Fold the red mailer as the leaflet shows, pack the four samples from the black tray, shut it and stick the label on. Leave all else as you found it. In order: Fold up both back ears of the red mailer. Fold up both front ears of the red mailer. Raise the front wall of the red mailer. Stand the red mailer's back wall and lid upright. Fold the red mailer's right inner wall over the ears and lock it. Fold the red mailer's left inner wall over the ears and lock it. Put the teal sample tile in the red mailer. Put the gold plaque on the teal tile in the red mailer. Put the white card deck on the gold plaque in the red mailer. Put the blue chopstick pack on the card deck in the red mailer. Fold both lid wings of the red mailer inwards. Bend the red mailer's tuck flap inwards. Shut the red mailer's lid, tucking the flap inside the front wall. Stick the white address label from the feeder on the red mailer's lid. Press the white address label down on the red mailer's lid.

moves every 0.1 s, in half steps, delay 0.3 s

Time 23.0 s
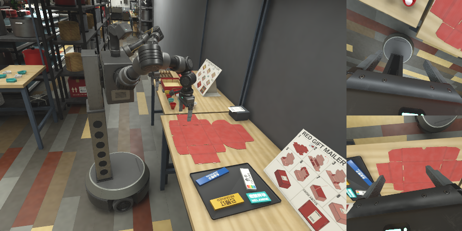C529 R524645513500600500463500593110e477556476 L471645617500600500536500407110e467559677

hold
R500496500 L500496500
R500486500e500488500 L500488500e500488500
R500474500e500474500 L500474500e500474500
R498460500e500460500 L500460502e500460500
R498452500e498454500 L498450502e498452502
R498444502e496450502 L498444500e496448502
R500448502e498452502 L498450500e498454500
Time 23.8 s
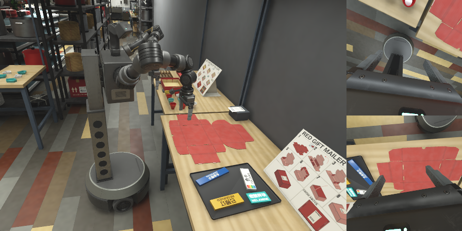C529 R524641513500600500463500593110e477551476 L471641617500600500536500407110e467554677

R500454500e500454500 L500456500e500456500
R500458500e502456500 L500458500e502456500
R500454500e500454500 L500454500e500454500
R500452500e500454500 L500452500e500454500
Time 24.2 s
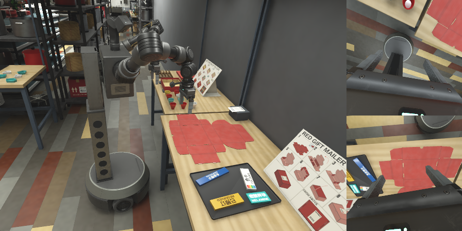C529 R524630513500600500463500593110e477541476 L471630617500600500536500407110e467544677

R500454500e500456500 L500454502e500456500
R500456500e500456500 L500456500e500456500
R500458500e500458500 L500460500e500458500
R500458500e500458500 L500458500e500458500
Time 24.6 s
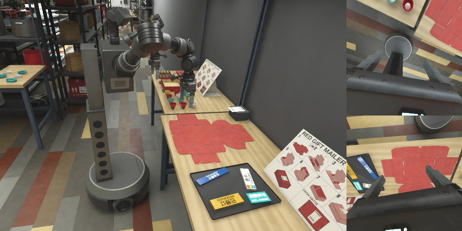C529 R524621513500600500463500593110e477532476 L471621617500600500536500407110e467534677

R500458500e500458500 L500458500e500458500
R500458502e500458500 L498458500e500458500
R498460502e500460500 L498460500e500460500
R498464500e502462498 L500466502e502462500
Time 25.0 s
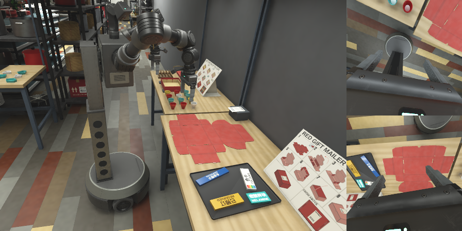C529 R524612513500600500463500593110e477523476 L471612617500600500536500407110e467526677

R500476500e506470496 L500476502e506472498
R500490500e506484498
hold
R500500500
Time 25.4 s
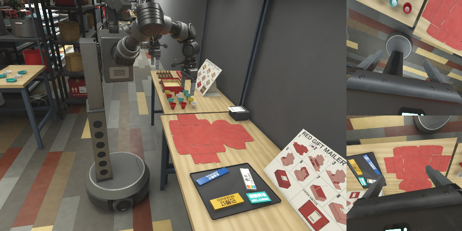C529 R524605513500600500463500593110e477516476 L471605618500600500536500407110e467518677

hold
hold
hold
B500500498
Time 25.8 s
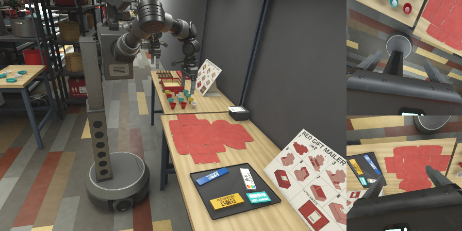C529 R524604513500600500463500593110e477515476 L471604617500600500536500407110e468518677

B500500494
B500500487
B500500478
R498500498 B500500470
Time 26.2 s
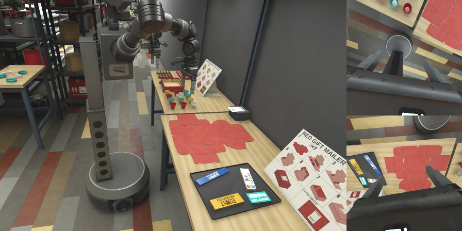C529 R523604513500600500464500593110e477515475 L471604617500600500536500407110e468518677

L500498496 B500500464
R498500498 B500500458
R498498498 B500500452
B500500445
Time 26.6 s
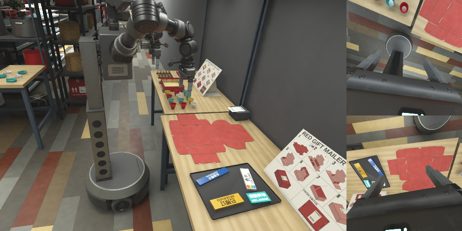C529 R518604504500600500470500595110e467515469 L473604612500600500530500405110e474518671

L498500500 B500500438
R498500498 B500500433
B500500430
B500500425
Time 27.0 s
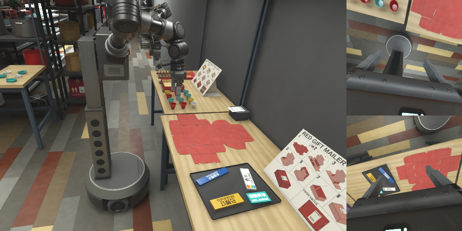C529 R503604487500600500484500599110e446515460 L474604601500600500516500401110e484518657

B500500421
R498498502 B500500418
B500500416
B500500413
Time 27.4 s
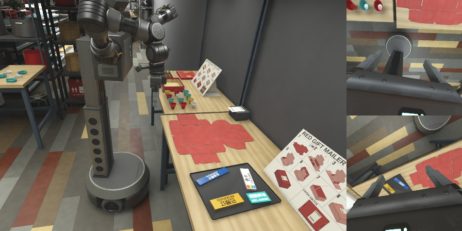C529 R477604467500600500505500600110e415515452 L473604584500600500495500400110e495518637

B500500412
B500500411
B500500410
B500500412
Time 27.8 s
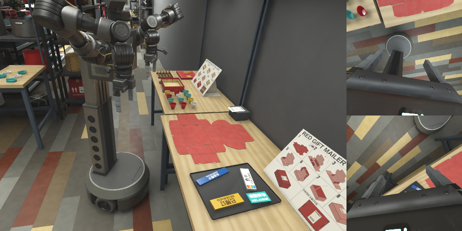C529 R443604451500600500529500596110e379515451 L468604565500600500471500404110e502518611

B500500412
B500500414
B500500416
B500500420
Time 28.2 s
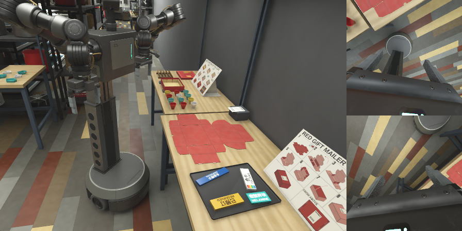C529 R405604443500600500552500585110e343515460 L457604548500600500448500415110e502518584

B500500423
B500500429
B500500433
B500500437
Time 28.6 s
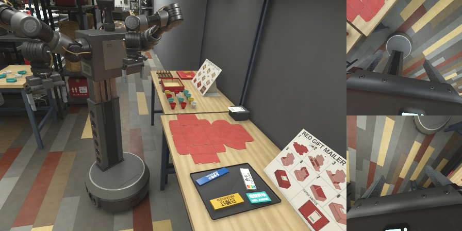C529 R368604445500600500571500571110e313515475 L444604535500600500429500430110e496518559

B500500444
R502500500 B500500449
R502500500 B500500457
B500500463
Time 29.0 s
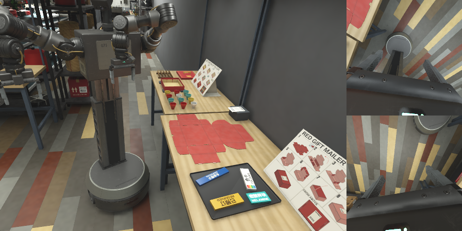C529 R340604453500600500583500556110e292515493 L431604526500600500417500444110e488518541

R504498500 B500500470
B500500477
B500500485
R502500500 L504500500 B500500492
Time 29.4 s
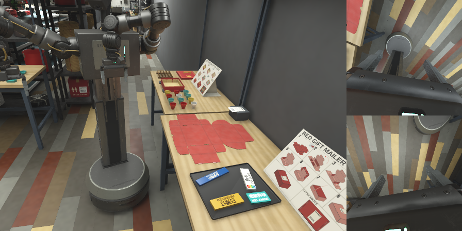C529 R323604461500600500589500545110e281515504 L422604523500600500411500455110e481518531

B503500497
B512500500
B524500501
R504502492 B535500501
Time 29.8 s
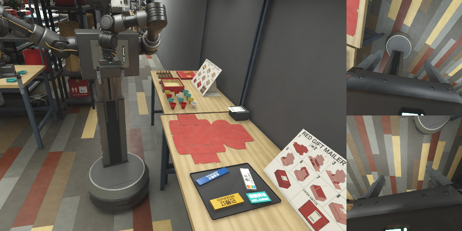C529 R318604464500600500591500542110e279515507 L420604522500600500409500458110e479518528

B546500500
B554500500
B561500500
B567500500
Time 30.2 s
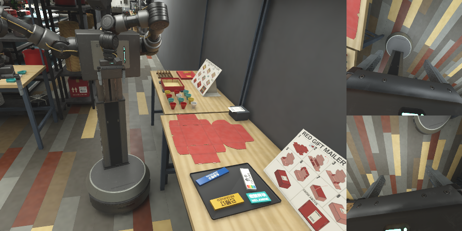C529 R322604454500600500591500542110e284515495 L424604512500600500409500458110e485518516

B570500500
B569500500
B566500500
B563500500
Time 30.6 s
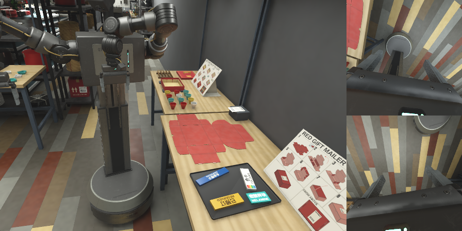C529 R333604430500600500591500542110e296515471 L435604488500600500409500458110e496518492

B557500500
L498498506 B548500500
B538500500
B527500500
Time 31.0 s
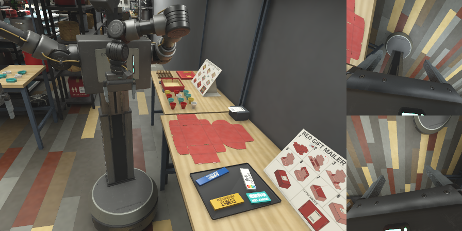C529 R345604405500600500591500542110e306515447 L447604463500600500409500458110e507518468

B515500500
B505500502
B500500507
B500500515
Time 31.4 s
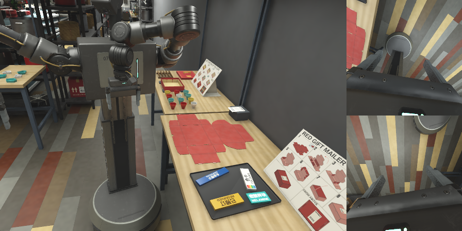C529 R351604391500600500591500542110e311515436 L453604449500600501409500458110e512518457

B502500524
R506500494 B503500533
B503500541
L504500500 B504500548
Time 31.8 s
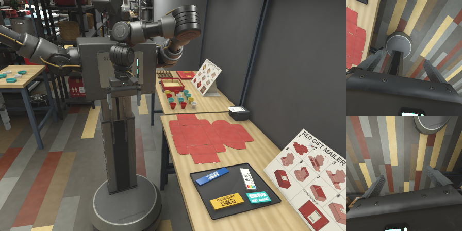C529 R354604390500600500590500544110e315515431 L454604451500600500410500456110e514518460

R502498504 B505500555
B505500561
B505500566
B506500572
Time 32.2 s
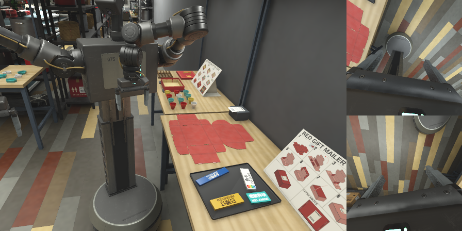C529 R373604380500600500583500555110e330515415 L464604453500600500416500445110e523518471

L504500500 B506501577
B507501580
R502498502 B507501583
B507501585
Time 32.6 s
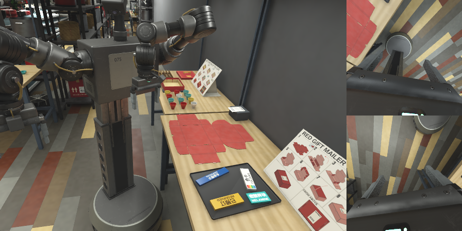C529 R403604370500600500571500570110e355515396 L479604459500600500429500430110e534518489

B507501588
B507501588
B507501587
B507501586
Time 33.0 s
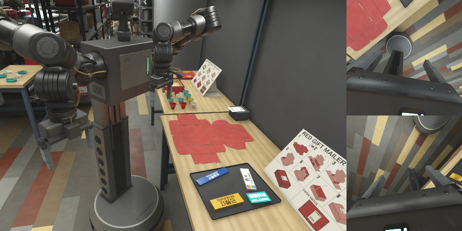C529 R443604366500600500552500585110e390515380 L495604471500600500447500415110e541518514

L500500502 B507501583
B507501582
B507501577
B506501574
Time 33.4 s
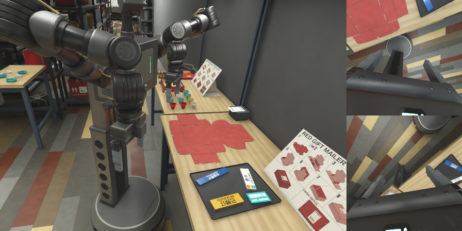C529 R484604373500600500529500596110e429515372 L508604487500600500470500405110e542518540

B505501567
B505501563
B505500556
R496500500 B504500550
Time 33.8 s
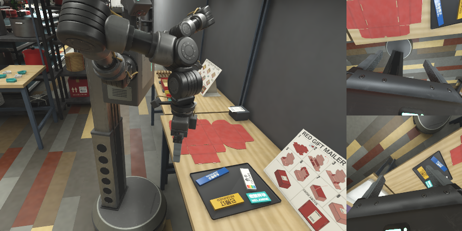C529 R517604386500600500508500600110e463515374 L516604504500600500492500400110e537518561

B503500543
L498500498 B503500535
B502500527
R498500498 B501500519
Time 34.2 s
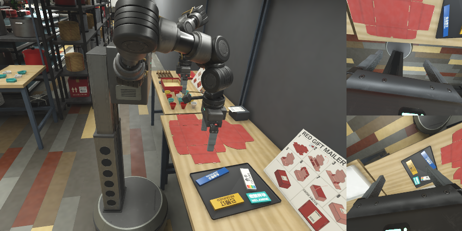C529 R539604401500600500492500600110e486515379 L519604516500600500508500400110e532518576

B501500510
R496500498 L498500498
hold
hold
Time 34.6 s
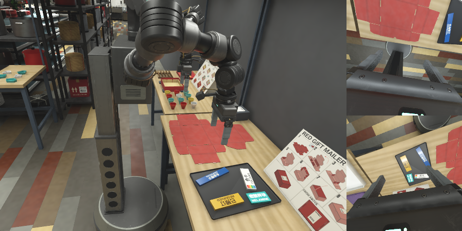C529 R547604408500600500485500599110e494515382 L519604522500600500515500401110e529518581

hold
hold
hold
R500500500
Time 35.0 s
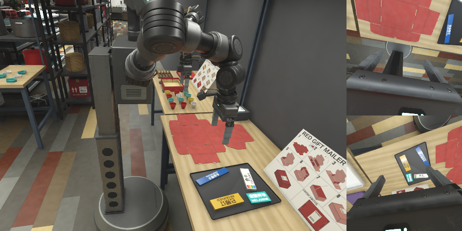C529 R547604408500600500485500599110e494515382 L519604521500600500515500401110e529518581

R498502498502500500500
R496506492504502500500
R496512488506504498500
R495520484510504498500
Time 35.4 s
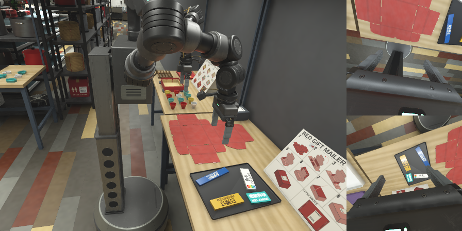C529 R547604408500600500485500599110e494515382 L519604522500600500515500401110e529518581

R493528482512504498500
R491536482516504497500e471548465
R491544484518504497500e469558463
R490554490522502497500
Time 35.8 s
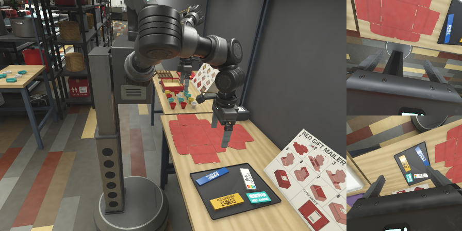C529 R546607405501600506487494599110e490522377 L519604522500600500515500401110e529518581

R492564500524500499500
R494576512526498499500e487600464
R499584526526494497500e497612470
R504590544528490497500e505618476
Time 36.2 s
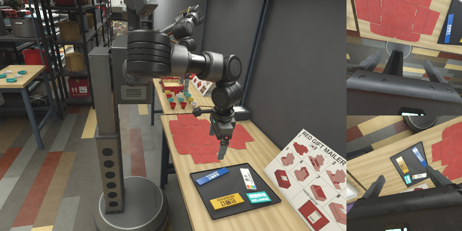C529 R545617403503598520489481597110e485536369 L519604522500600500515500401110e529518581

R510594564530484497500e520624487
R513594585530478497500
R520590605528474497500e554626514
R522586623526468497500e571618529
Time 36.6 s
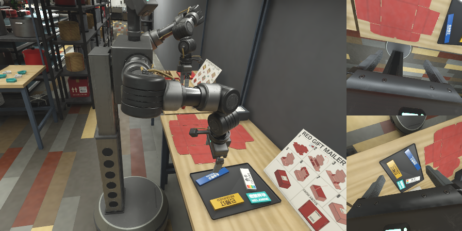C529 R545635409503592539483462591110e486560364 L519604521500600500515500401110e529518581

R527574639522462493500e589602543
R525564649520456491500e600590558
R522552657516450489500e613576574
R521540655510446486500e617556586
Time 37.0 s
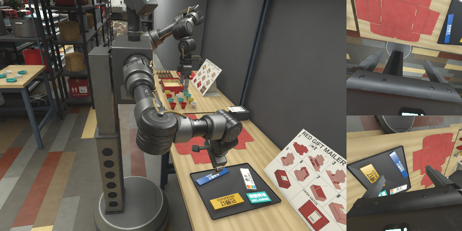C529 R549653431495582557465445576110e500584369 L519604521500600500515500401110e529518581

R519530649507444484500e625532598
R515522639501442482500e620508604
R516514621495442478500e614486610
R516508605491442476500e606468614
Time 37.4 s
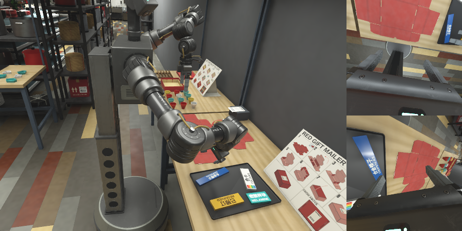C529 R553663463479577560437442552110e524597386 L519604521500600500515500401110e529518581

R519504587487442474500e598450618
R526500571483442471500e586440619
R532496551479446471500e570430615
R539492535477450471500e558424612
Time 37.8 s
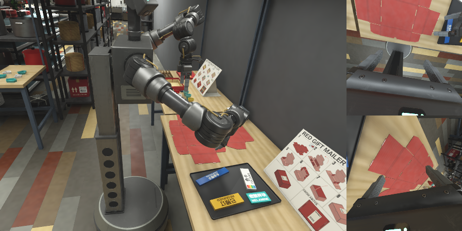C529 R557666486469583546413455522110e546591409 L519604522500600500515500401110e529518581

R545486524475454469500e544422604
R550480514475458471500e533424597
R552476504475464473500e523424587
R554472500477468475500e513428579
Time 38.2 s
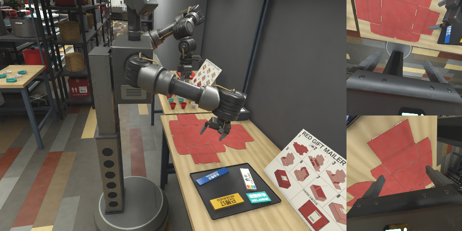C529 R564666496474594522404475491110e559576432 L519604522500600500515500401110e529518580

R550472496479472477500e506438568
R544472494481478479500e502450554
R538472493483482481500e498454548
R530476495487486486500e497462536
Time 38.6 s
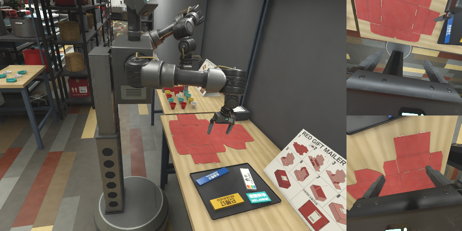C529 R575661497489599501405490469110e562562448 L519604522500600500515500401110e529518581

R522484497490490492500e497478526
R512490498e499490516
hold
hold
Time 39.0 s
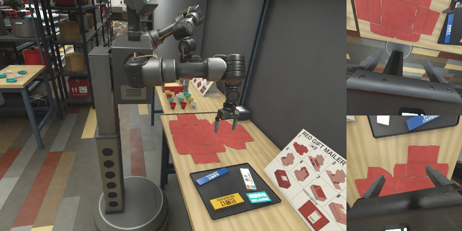C529 R582656496501599489409496459110e561554456 L519604522500600500515500401110e529518581

hold
R500500500500500498500
R500500500500500498460 L500500502500498500460
R500526500500500500460 L511512520498470498460e493492520
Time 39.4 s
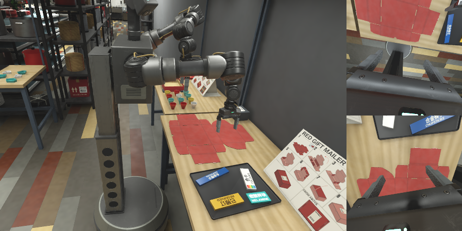C529 R583655496502599488409496458110e561554457 L519604522500600500515500401110e529518580

R500564500500500500460 L528530549498432496460e498500546
R500592500 L540542569496404494460
R502596504500500498460 L543544576496396494460
R500600502500500500460 L545546578496394492460
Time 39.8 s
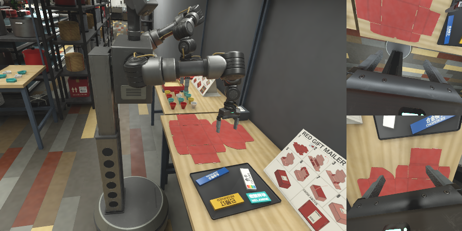C529 R583659496502599488409497458103e562558458 L521606524501600500529499404095e529517585

R500596502500500500460 L543544574496396492460
R498570498500500498460e497548516 L539544573496396492460e500516554
R498530498500500498460 L539542573496396492470e494504546
R500502500502498498466 L539542575496396492500e496514544
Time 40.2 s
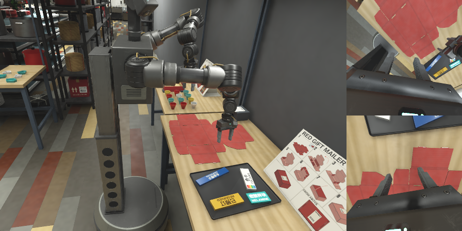C529 R583679496502599488409496458056e562574461 L530615539506600500585495448037e532525598

R500498500 L539544575496396492500
R500500500500500500500 L541544578496394492500
L541544576496396492500
R500500500 L541544576498396494500
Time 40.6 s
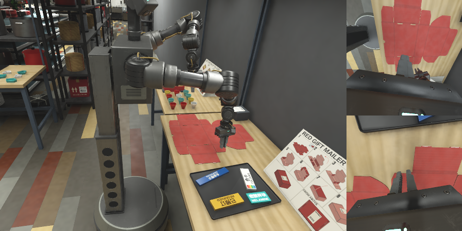C529 R583685496503599488410497457000e562576462 L538624555510599503598489519000e532529608

L539544575496396494500e499540540
L537544575496394492500e497540540
L537544573498396492500e497542540
L537550571498398492500e497546538
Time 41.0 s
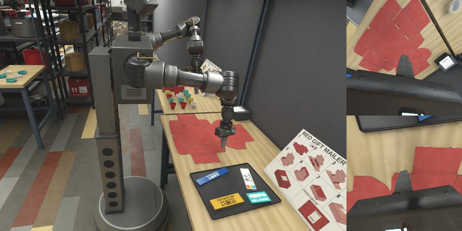C529 R583685496503599488410497457000e562576462 L547633570510599509558487580000e532538618

L538554569496396492500e497552534
L534560565496396492500e497552530
L530564561496394492500
L526572553498396492500
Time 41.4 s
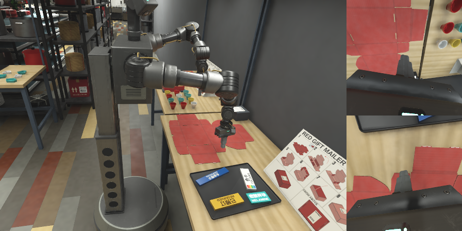C529 R583685496503599488410497457000e562576462 L555643585507599513488487599000e531547626

L522576545498398492500
L519582537496396492500
L515588529496396492500
L509600518498426494500
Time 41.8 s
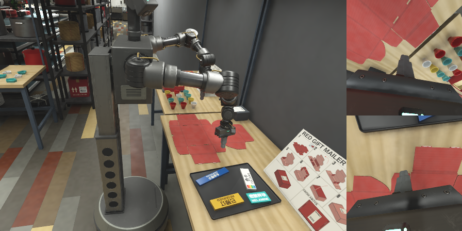C529 R583685496503599488410497457000e562576462 L561657597501599514424491564000e531560631

L506612512500466496500
L504588506
L502540500
hold
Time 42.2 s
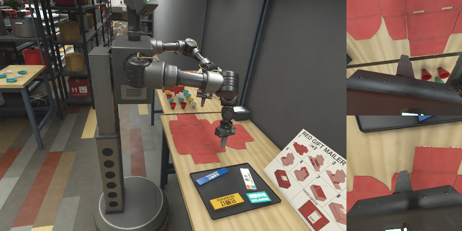C529 R583685496503599488410497457000e562576462 L563677603497599512400496509000e530578631

L498498498
hold
hold
R502522500e498526502 L500522500
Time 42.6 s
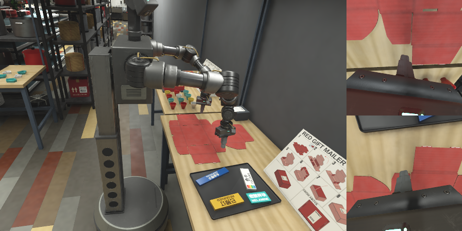C529 R583685496503599488410497457000e562576462 L564685603498599512400497508000e530581630

R502544500e494548502 L502544500
R500554500e492556504 L500554500
R502546500e492548504 L502546498
R500538500e492540504 L500538500
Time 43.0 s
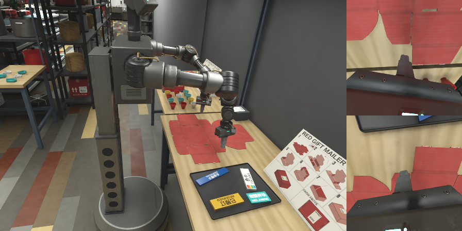C529 R583688496503599488410497457000e561581462 L564688603498599512400497508000e531584629

R500528500e492530500 L498528500
R500514500 L500514500
hold
hold
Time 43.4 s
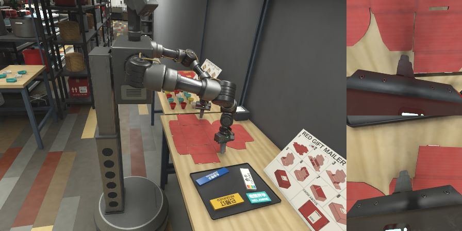C529 R583697496502599488410497457000e559589463 L564697603497599512400496508000e531590626

R498502504 L502502496
R498502508 L502502492
R498500512 L504500488
R498500514 L504500486
